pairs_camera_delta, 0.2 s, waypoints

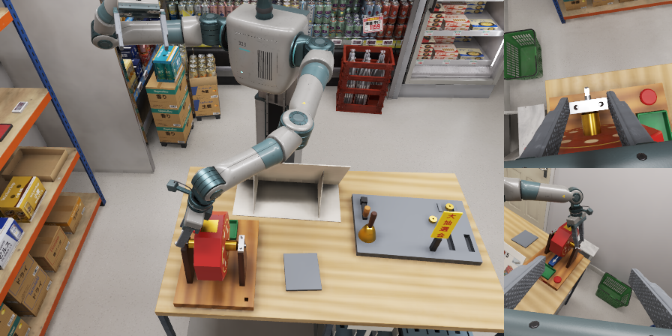R -345 -393 1234, 19 96 -22, -93 11 -35, 128. L -211 202 1175, -38 62 68, 6 -72 69, 57. Base. Camera 1216, -3 -69 -72

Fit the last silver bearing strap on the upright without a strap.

R: position x=+0 y=+0 z=+0 rotation rx=+0.0 ry=-0.1 rz=+0.1 | L: position x=+0 y=+5 z=+4 rotation rx=+0.0 ry=+0.0 rz=+0.0 grip=-10 | base forward=+0 left=+0 turn_left=+0.0
